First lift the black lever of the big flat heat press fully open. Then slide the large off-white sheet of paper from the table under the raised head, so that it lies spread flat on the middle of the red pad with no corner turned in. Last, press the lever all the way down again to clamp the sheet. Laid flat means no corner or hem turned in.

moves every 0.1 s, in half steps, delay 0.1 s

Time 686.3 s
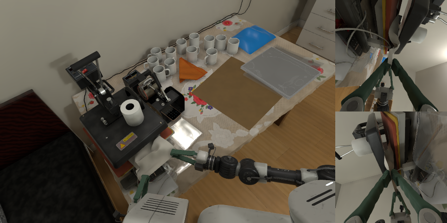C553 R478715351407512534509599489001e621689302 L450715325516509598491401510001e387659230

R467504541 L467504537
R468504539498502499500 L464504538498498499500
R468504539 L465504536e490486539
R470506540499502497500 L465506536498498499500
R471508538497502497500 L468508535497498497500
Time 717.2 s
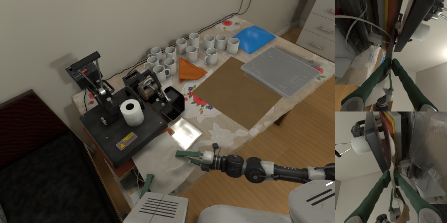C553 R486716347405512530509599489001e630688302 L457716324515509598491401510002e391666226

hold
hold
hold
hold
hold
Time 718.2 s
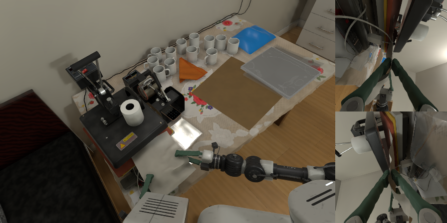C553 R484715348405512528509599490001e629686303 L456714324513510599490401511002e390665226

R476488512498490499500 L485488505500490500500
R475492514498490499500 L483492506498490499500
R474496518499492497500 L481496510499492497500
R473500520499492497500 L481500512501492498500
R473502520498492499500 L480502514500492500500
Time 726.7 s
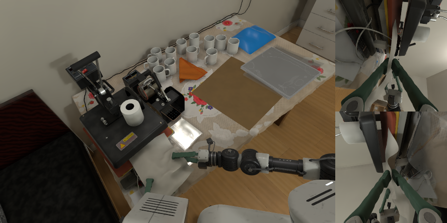C553 R482719346404521520523597507001e626679308 L456718320505519598508402519002e394667217

R505500491515502489500e507484509 L504502495494506517500
R505500493 L503502497496504509500
hold
R500500500
hold
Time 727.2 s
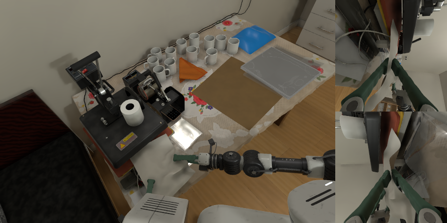C553 R483719344406526523529595514001e627677310 L457719319506524597519404523002e393666218

hold
hold
hold
R500500500500502504520
R499500504496504511533
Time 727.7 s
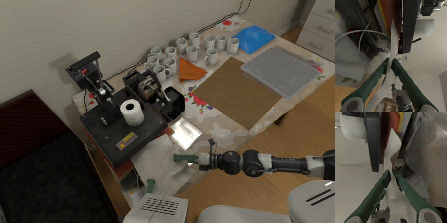C553 R483719344406524524528595514001e627678309 L457719319506524597519404523002e394666218

R489506517492504514500
R479510533489506513531
R475512538489506511500
R475510538490508509500
R478504536493506508500
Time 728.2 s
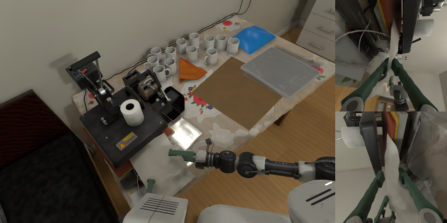C553 R478721352405516527518598504039e620684305 L457719319506524597519404523002e394666218

R480504535494506504500
R480502535494506504500
R479500533494504504481
R487498523
R494494511
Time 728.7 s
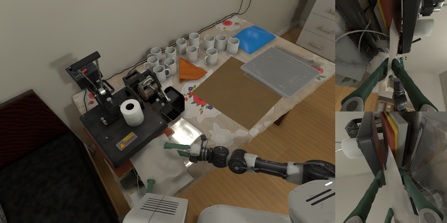C553 R473721360405514529514599499028e611685304 L457719319506524597519404523002e394666218

R499494504500502500500
hold
hold
hold
hold
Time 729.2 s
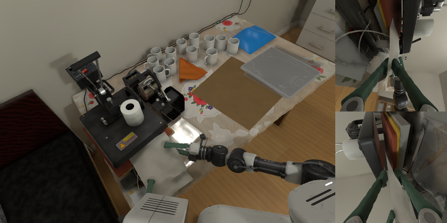C553 R473721361406514530514599499020e611685305 L457719319506524597519404523002e394666218

hold
R500500500500500500480
hold
hold
R500498500
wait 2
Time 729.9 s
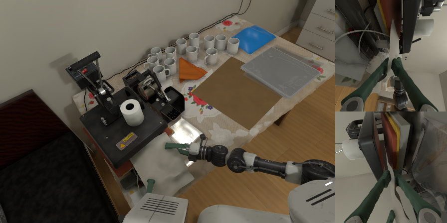C553 R473720361405514530514599499001e611685305 L457719319506524597519404523002e394666218

hold
hold
R500500500
hold
L500500500499500502520
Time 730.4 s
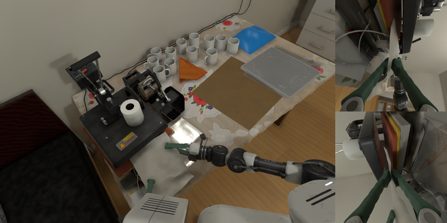C553 R473720361405514530514599499001e611685305 L457719319506524597519404523002e393666218

hold
hold
hold
hold
hold
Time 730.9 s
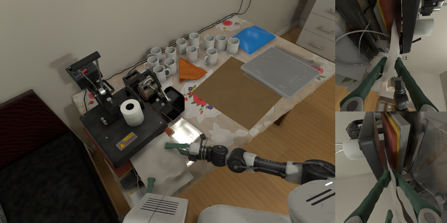C553 R473720361405514530514599499001e611685305 L457719319506524597519405523022e394666218

L497500501501500498500
L488502515502504490500
L478504530503510480504
L472506541505512476500
L472508539505512476500
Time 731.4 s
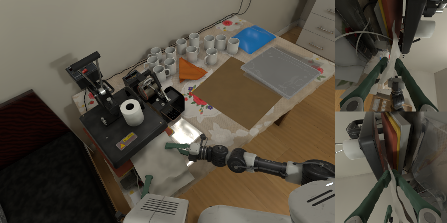C553 R473720361406514530514599499001e611685305 L453719324514521597509402520024e388659228

L482504525502506484500
L493500508500502494500
hold
L500500500500500500474
hold
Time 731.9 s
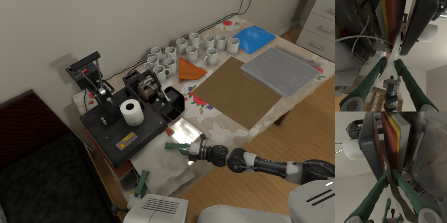C553 R473720361406514530514599499001e611685305 L451720327519518596502402518026e385656234

hold
hold
hold
hold
hold
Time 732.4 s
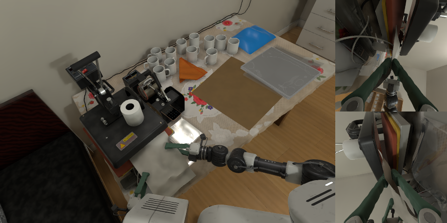C553 R473720361405514530514599499001e611685305 L451720327519519596502402518001e385657234

hold
hold
hold
hold
hold
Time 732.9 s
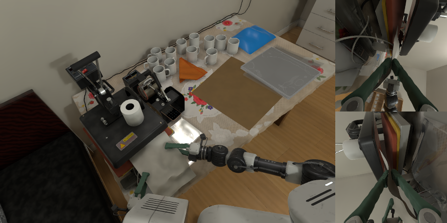C553 R473720361405514530514599499001e611685305 L451720327519519596502402518001e385657234

hold
hold
hold
R494508500493498495500 L494502498498498499500
R487514499488496491500 L490504498498496499500
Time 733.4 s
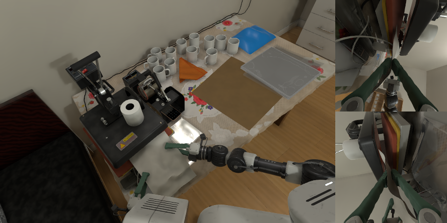C553 R472721361406515529515599497001e610684305 L450720327518519596502402519001e385656234

R482510502492496493500 L487506499498494499500
R481504504495496496500 L485504501500494500500
R480502507499494497500 L484502503499494502500
R477502509499494497500 L485502505499494502500
R477502509498494499500 L485502505500494500500
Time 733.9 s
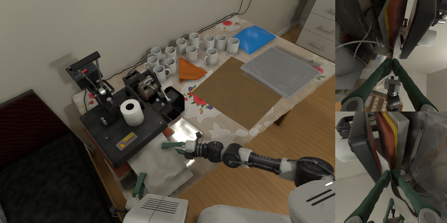C553 R467723362405520523519598494001e603681306 L447721328514520597501402520001e386657233

R480502507 L486502503500494500500
R489500502500498500500 L490500503
R496500500
L500500500
hold
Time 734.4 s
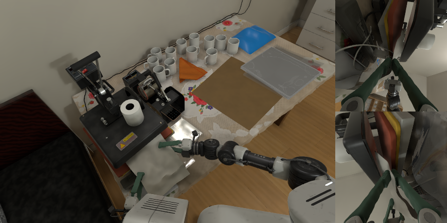C553 R464723363404520522519598494001e598680306 L445721328511520597501402520001e386657232

hold
hold
hold
R502496501501500503516
R506492496503502503517
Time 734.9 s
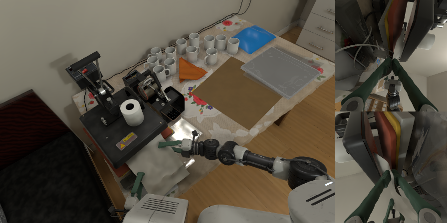C553 R464722363404519522518598494003e599680306 L445721328511520597501402520001e386657232

R523490479504504501500
R540488462504506501508e573512504
R549488455504506501500
R545488455501506503500
R528494470
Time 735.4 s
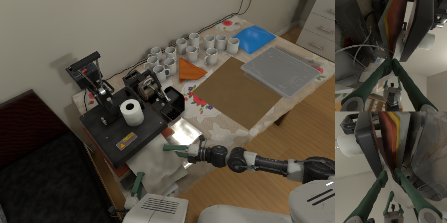C553 R474719354405518527517598496020e615683306 L445721328511520597501402520001e386657232

hold
hold
R497500501502500501480
hold
hold
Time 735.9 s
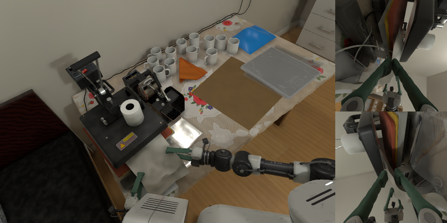C553 R475719353406517528516599496019e617684305 L445721328511520597501402520001e386657232

R500500500
hold
hold
hold
hold
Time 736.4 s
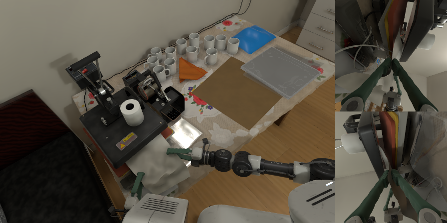C553 R475719353405517528516599496001e617684305 L445721328511520597501402520001e386657232

hold
hold
hold
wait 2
R493502508498498499500 L493498508
R485502518497498497500 L485498516498498499500
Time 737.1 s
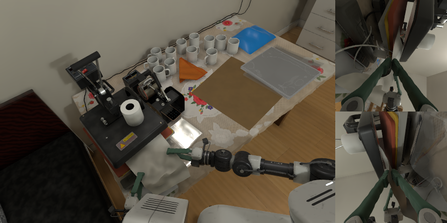C553 R474719353405517528516599496001e616684305 L444721329511520597501402520001e386657233

R479502522497496497500 L484500520498496499500
R481502523497498497500 L485500518498494499500
R481502521496498499500 L483498517498496499500
R481502521497498497500 L482496519496496499500e492488527
R481504521497496497500 L484500520e491488529
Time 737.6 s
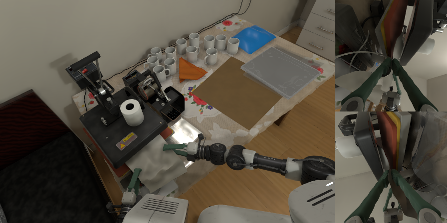C553 R469720359405520524519598494001e608680307 L440721334508522597499402522001e384655237

R481504523495498496500 L484500520498496499500
R481502521496498499500 L485498518498496499500
R483502517496498499500 L485498516498496499500
R489502511 L490500509
R494500504
